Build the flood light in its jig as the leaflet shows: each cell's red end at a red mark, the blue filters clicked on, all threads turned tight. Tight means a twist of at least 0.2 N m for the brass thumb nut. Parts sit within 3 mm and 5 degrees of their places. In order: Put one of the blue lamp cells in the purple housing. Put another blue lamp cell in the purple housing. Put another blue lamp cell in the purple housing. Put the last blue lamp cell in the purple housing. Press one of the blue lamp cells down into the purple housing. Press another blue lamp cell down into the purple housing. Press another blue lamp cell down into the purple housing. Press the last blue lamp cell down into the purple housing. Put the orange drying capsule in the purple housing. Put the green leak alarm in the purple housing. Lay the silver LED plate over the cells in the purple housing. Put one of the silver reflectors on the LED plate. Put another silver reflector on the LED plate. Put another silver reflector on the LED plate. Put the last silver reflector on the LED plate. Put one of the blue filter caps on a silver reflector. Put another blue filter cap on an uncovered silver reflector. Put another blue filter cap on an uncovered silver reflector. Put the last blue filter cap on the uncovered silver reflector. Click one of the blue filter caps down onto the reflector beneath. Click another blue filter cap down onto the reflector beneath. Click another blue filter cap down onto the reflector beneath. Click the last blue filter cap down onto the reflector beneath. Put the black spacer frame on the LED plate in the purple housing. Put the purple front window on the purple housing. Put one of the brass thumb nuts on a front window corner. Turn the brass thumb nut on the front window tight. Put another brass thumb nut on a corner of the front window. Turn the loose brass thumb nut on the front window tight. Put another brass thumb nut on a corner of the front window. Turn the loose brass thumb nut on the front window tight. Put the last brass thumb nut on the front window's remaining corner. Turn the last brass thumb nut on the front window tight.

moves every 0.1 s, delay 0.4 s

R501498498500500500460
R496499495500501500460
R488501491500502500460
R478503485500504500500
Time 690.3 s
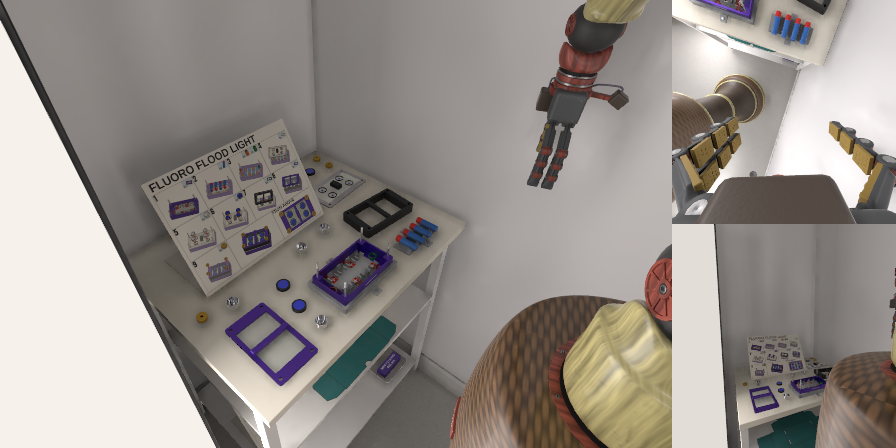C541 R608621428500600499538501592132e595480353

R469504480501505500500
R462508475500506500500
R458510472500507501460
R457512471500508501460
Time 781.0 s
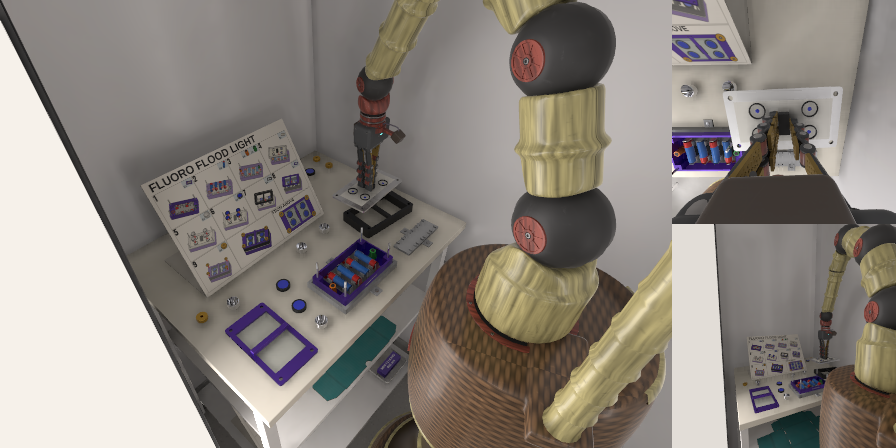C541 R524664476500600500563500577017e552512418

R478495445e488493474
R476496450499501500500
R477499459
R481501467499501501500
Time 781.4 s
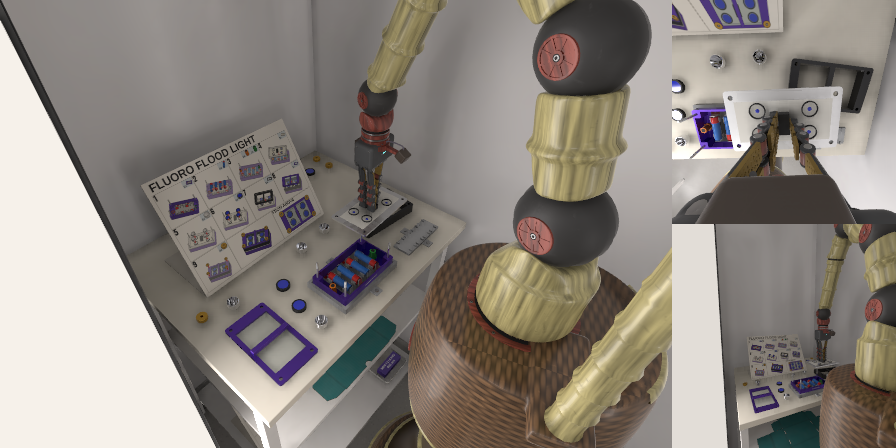C541 R523661450501600500565499576017e552503403

R487505479
R493509489
R497510496
R500508499
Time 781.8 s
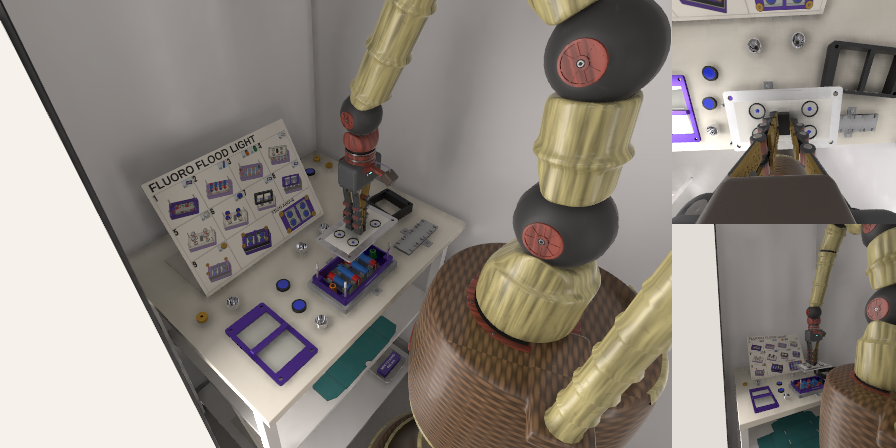C541 R515661431502600501566498575017e547500392

R501504500
hold
hold
R500498499
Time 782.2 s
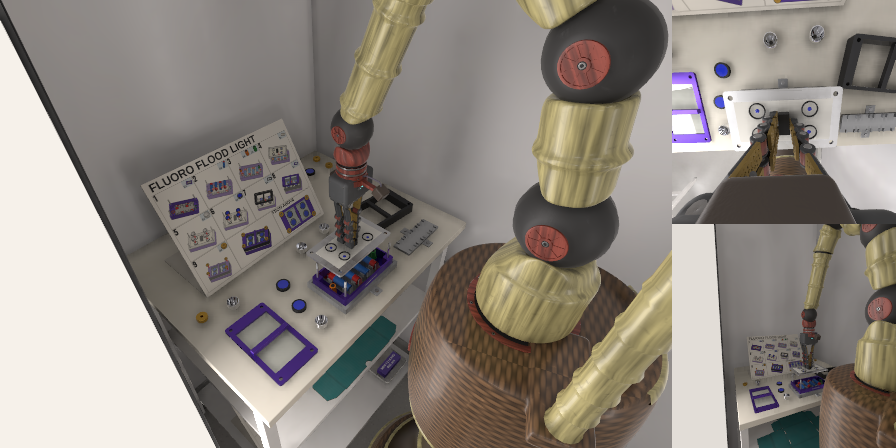C541 R510665423501600500566499575017e543502392

hold
hold
hold
hold
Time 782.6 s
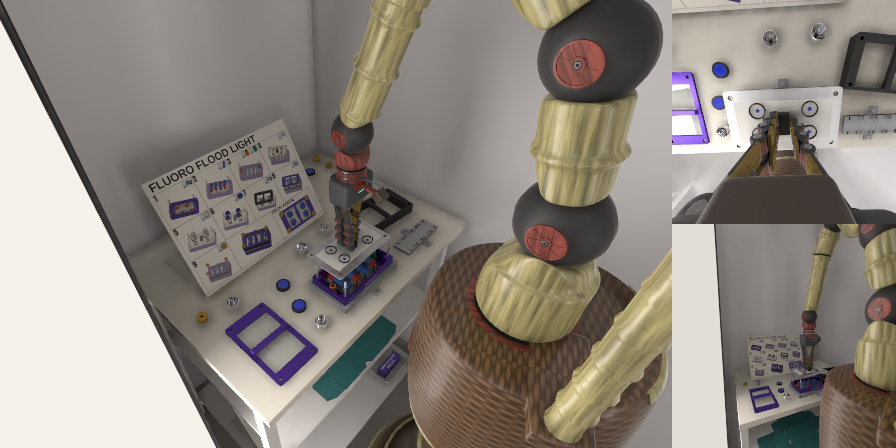C541 R510666423501600500566500575017e542503393

R502498500
R502498501
hold
hold
hold
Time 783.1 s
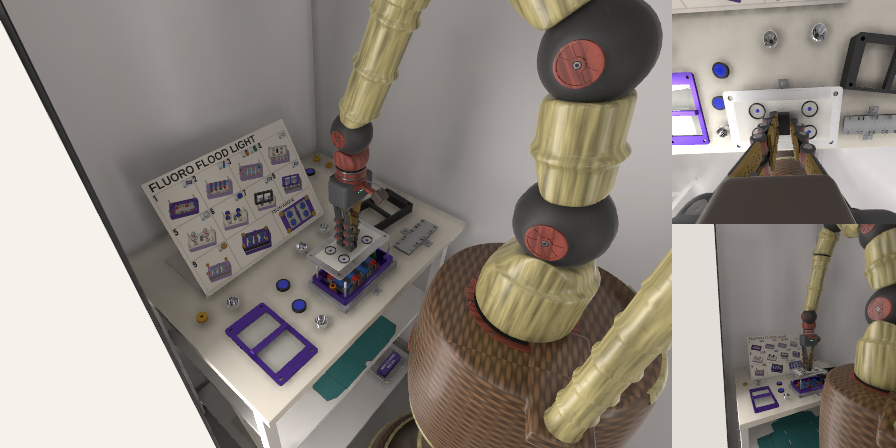C541 R509667423501600500566500575017e542503393

hold
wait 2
R506499494
R511500490
R510501491
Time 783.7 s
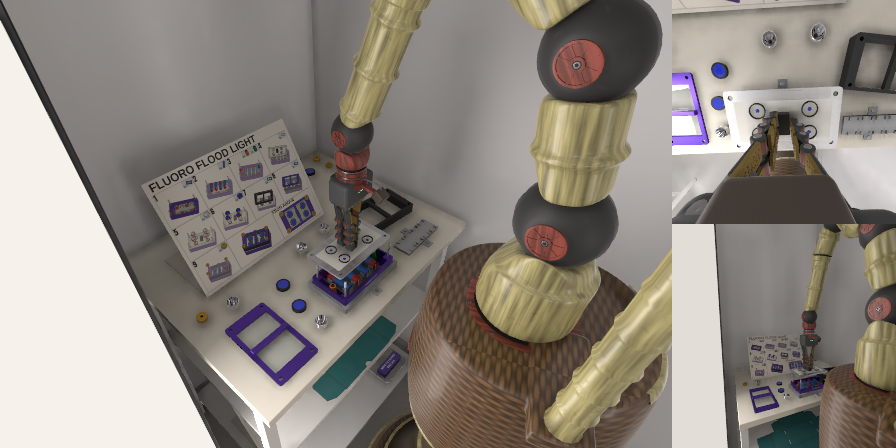C541 R510667424501600500566500575017e542503393

R504501496
R501502499499500500500
R500503500
R501503500
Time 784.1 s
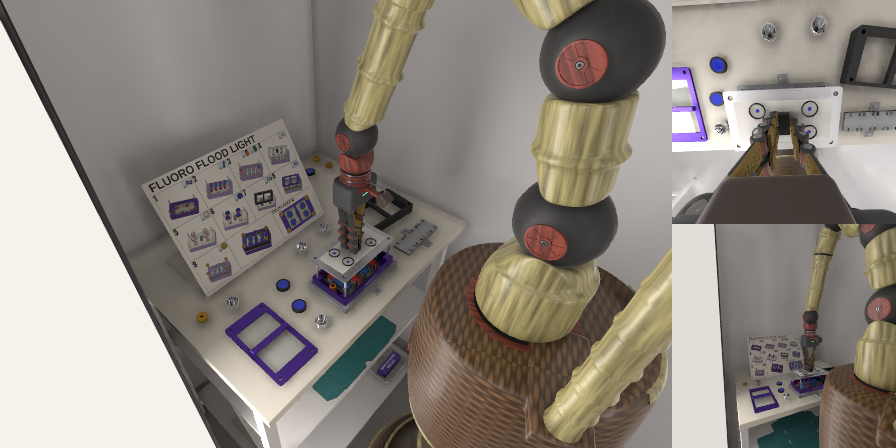C541 R512667421501600500566500575017e543503392

R501502500
hold
hold
hold
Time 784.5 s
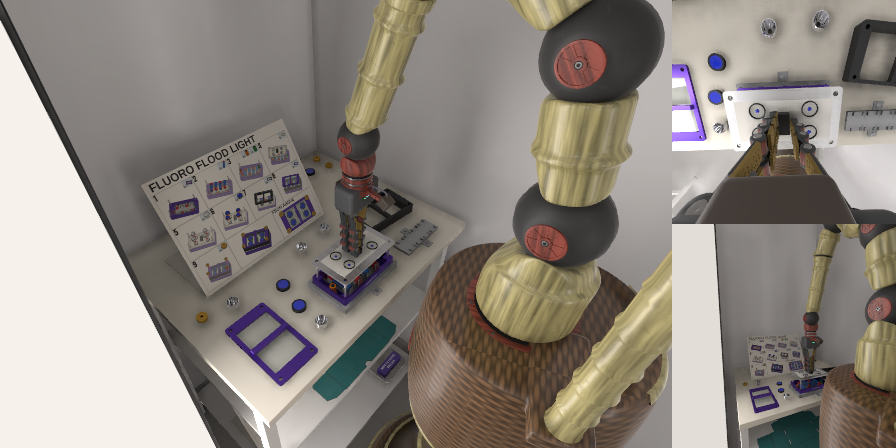C541 R513669421501600499566500575017e542504393

R501503499
R501508499
R501512499
R501513499
R501513499
